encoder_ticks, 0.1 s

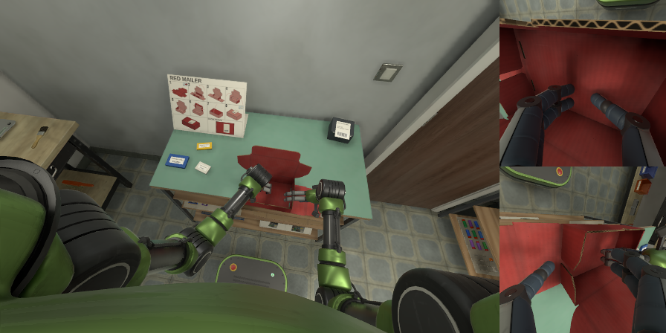R joints 0 -8 102 -1 -81 -95, 442 -134 78, 9 62 -78, -21 77 60, 83, tips 0 -51 146, 12 49 147, -12 49 147. L joints -28 4 82 -20 -85 -58, 483 10 27, 19 -39 -90, 6 92 -39, 23, tips 0 20 145, 12 -20 147, -12 -20 147. Torso joints 796. Base. Camera 94 10 935, 49 8 -87, 17 -99 0
2042,1954,3203,2033,1122,963,83,0,-51,146,12,49,147,-12,49,147,1734,2097,2977,1820,1083,1389,23,0,20,145,12,-20,147,-12,-20,147,796,0,0,2048

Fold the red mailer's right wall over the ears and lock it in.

2027,1854,3292,1947,1223,1037,89,0,-54,146,12,53,147,-12,52,146,1738,2097,2954,1824,1103,1391,51,0,49,148,12,-20,147,-12,-20,147,795,0,0,2048
